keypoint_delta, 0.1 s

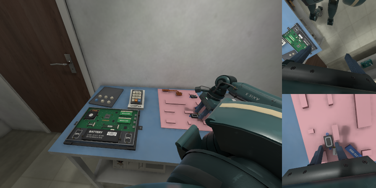R 329 421 398, -24 97 1, 6 1 100, 39. L -305 54 31, 0 100 0, -77 0 -64, 110. Base. Head -40 36. Camera 453, 0 58 81, 100 0 0

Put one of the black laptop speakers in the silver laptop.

R498510499499501504501499504 L500500500
